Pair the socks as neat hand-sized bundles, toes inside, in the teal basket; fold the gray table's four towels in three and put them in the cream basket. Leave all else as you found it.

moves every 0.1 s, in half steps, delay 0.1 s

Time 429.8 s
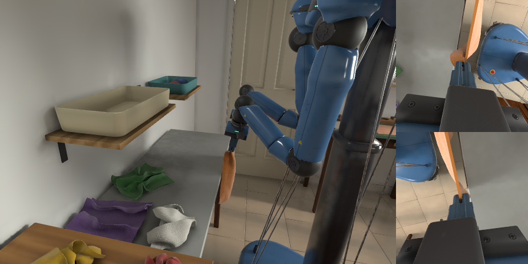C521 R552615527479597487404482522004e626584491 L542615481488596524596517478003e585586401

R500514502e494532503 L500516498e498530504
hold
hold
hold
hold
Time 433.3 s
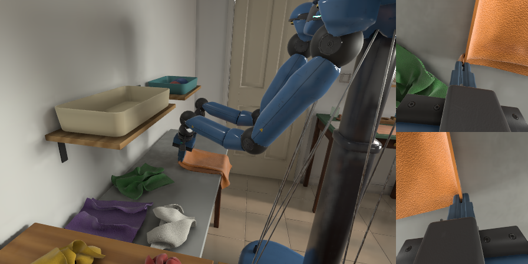C521 R492631540474596486405478521004e579583516 L482631494483596523595522479003e551576428

R490494503500502502500
hold
hold
hold
hold
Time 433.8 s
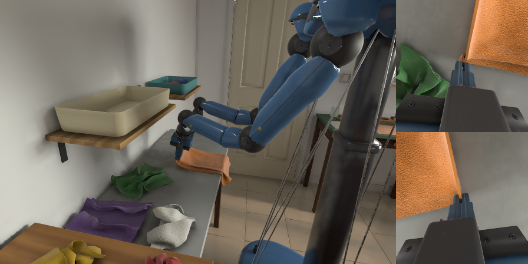C521 R490631541473595486405477522004e579582516 L480631495482595524595524479003e551576428

hold
hold
hold
hold
hold
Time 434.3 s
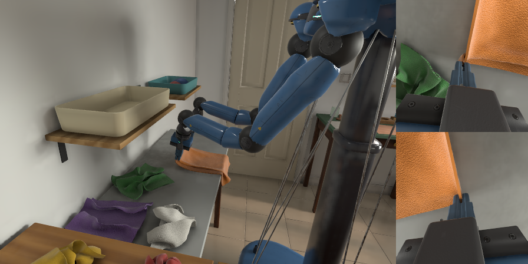C521 R490631541473595487405477522004e579582516 L480631495482595524595524479003e551576428

hold
hold
hold
R500500500 L498502496
R496506502 L496512497
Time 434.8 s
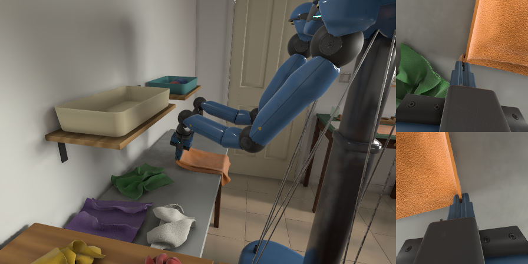C521 R490631541473595487405477522004e579582516 L480631495482595524595524479003e551576428

R492514503 L492522497498500500500
R488522503500500500500 L486536498
R486528504500500498500 L483544496496500500500
R487526506 L483540496
R489518505 L485530494498498500510
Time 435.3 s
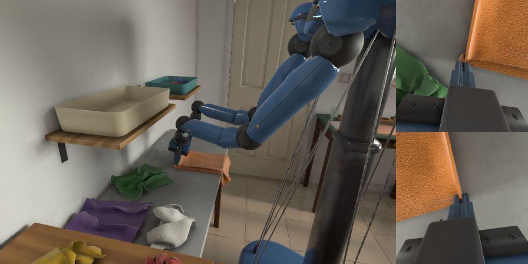C521 R487637541475596486405478522004e576581517 L477640495482596523595523478003e548573430

R492510503 L489520493498498500507
R496502502 L493510493498500500517
L495506493498500502500
R498500500 L494504497498500502518
L496500498498500502500
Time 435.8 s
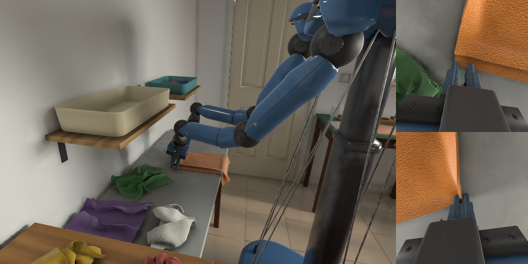C521 R486639542474596486405478522004e575581518 L475643494482596522595523479030e546572431

R498502500 L496496498500500504505
L497492494501500506500
L497484490499500508505
R500500498 L499474488499498510500
L499468488499498510504
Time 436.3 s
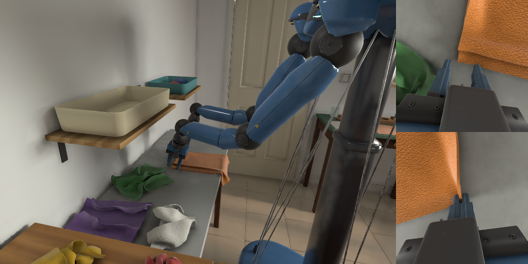C521 R486640542474596486405478522004e574580518 L474638492474594521593530479044e549575429

L497472488499500510500
R500500500 L497480492499500508500
L500490496
hold
hold
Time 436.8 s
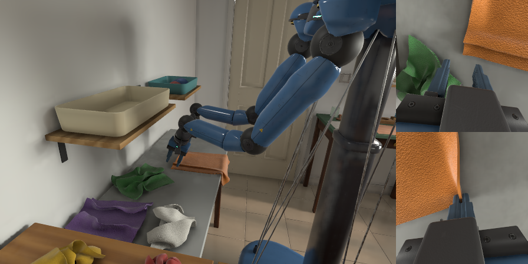C521 R486640542474596486405477522004e574580518 L474635491470593521592534479044e552577427

hold
R502498500 L500498500
Re500512500 Le500512500
R500498500e500524500 Le502524500
Re498530500 Le500532500
Re498532500 Le500532500
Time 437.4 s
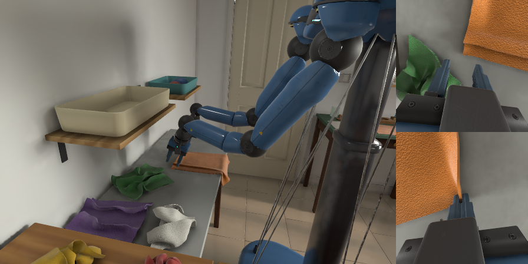C521 R486639542474596486405477522004e574585518 L474635491470593521592534479044e552581427

Re498534500 Le498534502
Re496536502 Le498536502
Re496534502 Le498534502
R500500500e496530502 Le498530502
Re496526502 L500500500e498526502
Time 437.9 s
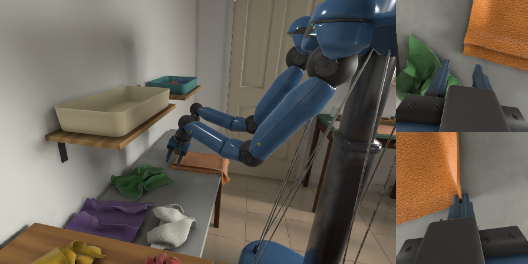C521 R486640542474596486405477522004e574594518 L474634491470593521592534479044e551591427

Re496518502 Le498520502
R500500500
hold
hold
hold
